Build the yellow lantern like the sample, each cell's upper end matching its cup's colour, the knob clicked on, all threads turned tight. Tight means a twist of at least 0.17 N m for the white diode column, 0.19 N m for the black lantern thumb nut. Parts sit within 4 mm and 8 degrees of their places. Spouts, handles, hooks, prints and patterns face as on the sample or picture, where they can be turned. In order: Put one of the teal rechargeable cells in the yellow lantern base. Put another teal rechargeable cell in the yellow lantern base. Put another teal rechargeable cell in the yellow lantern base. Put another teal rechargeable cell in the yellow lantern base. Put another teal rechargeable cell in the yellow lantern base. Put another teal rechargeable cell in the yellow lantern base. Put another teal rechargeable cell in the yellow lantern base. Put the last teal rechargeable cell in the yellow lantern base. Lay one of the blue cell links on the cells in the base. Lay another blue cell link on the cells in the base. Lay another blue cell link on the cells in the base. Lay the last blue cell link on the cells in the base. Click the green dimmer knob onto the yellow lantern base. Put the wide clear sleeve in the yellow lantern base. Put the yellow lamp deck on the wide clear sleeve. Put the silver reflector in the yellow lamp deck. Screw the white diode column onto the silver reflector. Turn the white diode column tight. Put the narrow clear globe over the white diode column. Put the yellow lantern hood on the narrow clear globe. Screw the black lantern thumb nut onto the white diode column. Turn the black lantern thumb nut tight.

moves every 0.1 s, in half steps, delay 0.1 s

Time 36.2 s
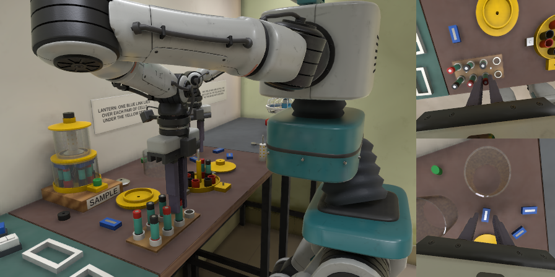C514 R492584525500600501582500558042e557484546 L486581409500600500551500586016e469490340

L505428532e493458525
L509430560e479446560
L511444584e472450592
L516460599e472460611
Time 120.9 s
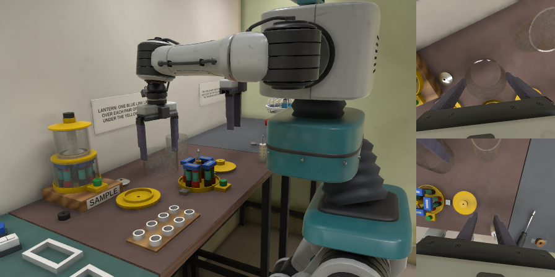C514 R529560523500600500551500586047e595482557 L464577500500600500571500571118e477500426

hold
L501468497500500500492
L506434494
L521414481
L537412467
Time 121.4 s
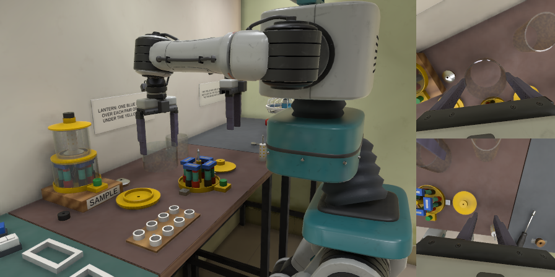C514 R529560523500600500551500586047e595482557 L464570499499600500571500571118e476496425

L548416456
L559426445
L566438439
L573448435
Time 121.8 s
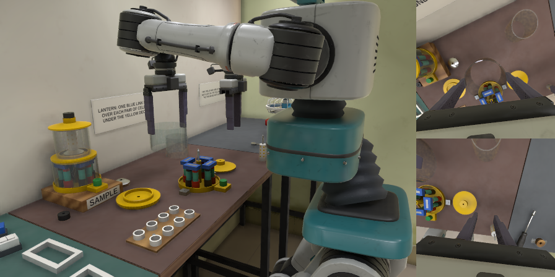C514 R529560523500600500550500586047e595482557 L474552490499600501571500571118e470484415

L576458431e488462451
L576470431
L565492441
L548510456
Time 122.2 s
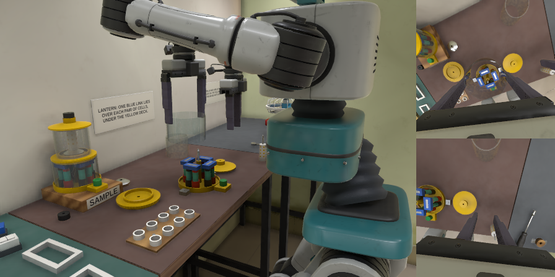C514 R529560523500600500551500586047e595482557 L490542476499600501571500571118e467476404

L527512475
hold
hold
hold
